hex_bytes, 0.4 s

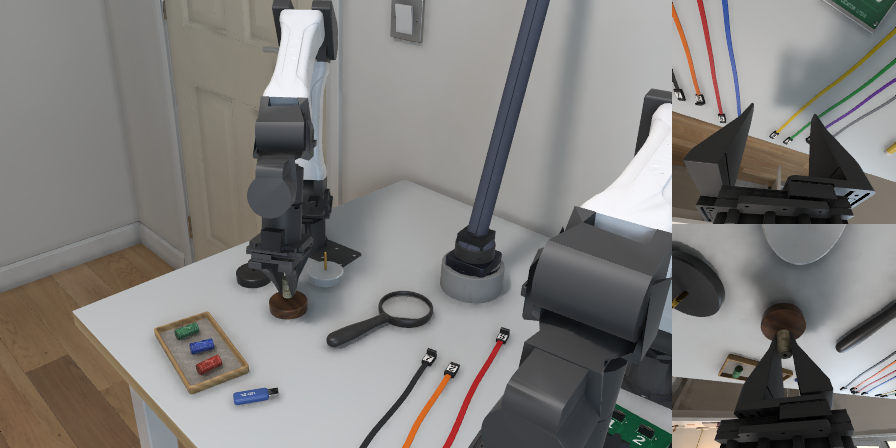R -75 547 834, -5 97 -22, 97 0 -23, 15. L 197 474 400, -1 100 3, 81 2 -58, 75. Camera 586, 0 46 89, 100 0 0

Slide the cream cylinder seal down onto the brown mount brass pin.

81D7FD8657FB8077FCD82800800800800800800000
